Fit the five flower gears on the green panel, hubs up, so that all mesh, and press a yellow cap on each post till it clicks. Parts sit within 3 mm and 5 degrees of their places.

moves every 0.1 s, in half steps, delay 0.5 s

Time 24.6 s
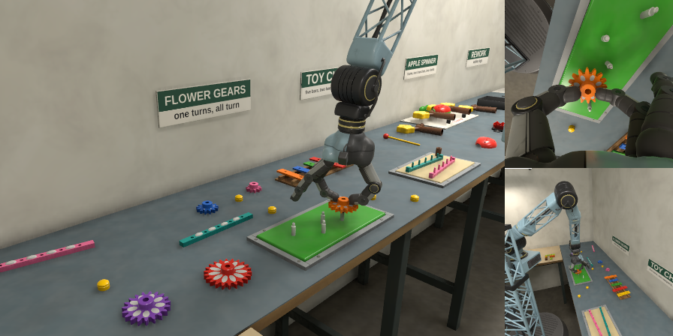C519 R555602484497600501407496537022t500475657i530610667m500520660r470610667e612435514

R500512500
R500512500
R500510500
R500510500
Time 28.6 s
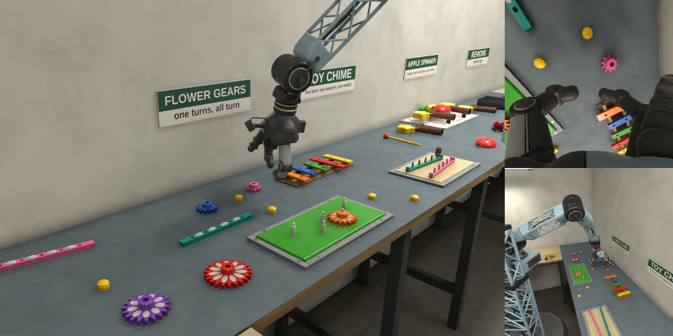C519 R513598527487598513473483595033t500471658i530622659m500527660r470622659e609454524

R498528501503502501500
hold
hold
hold
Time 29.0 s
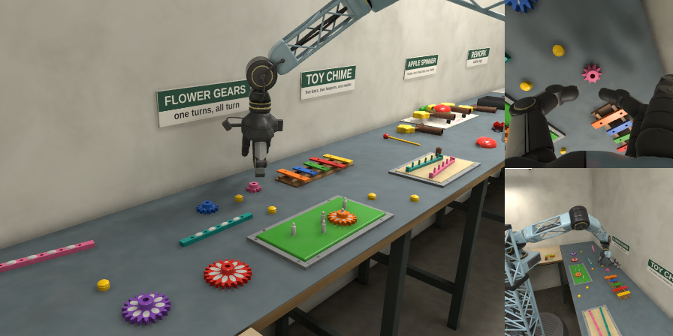C519 R502602537498600504492496600033t500471658i530622659m500527660r470622659e600469526

hold
hold
R502506499
R502512499
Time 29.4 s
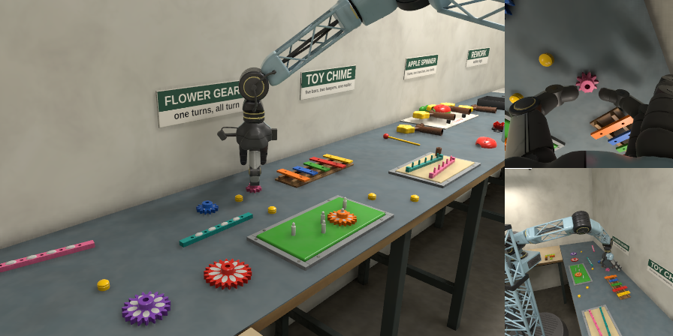C519 R501609539500600503496497600033t500471658i530622659m500527660r470622659e597475527

R502524499
R500530500t500502499i500502498m500499500r500502498
R502526499t500505499m500495500
R500514500
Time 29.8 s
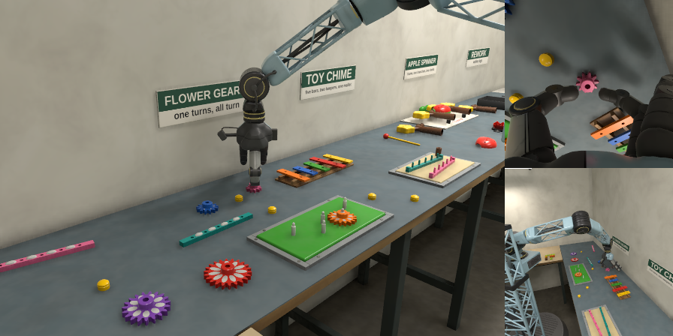C519 R501609539500600504496496600033t500471658i530622659m500527660r470622659e597475527

Ri500503497m500495500r500503497
Rt500502501m500500501
Rt500502501m500501500
Rt500503501
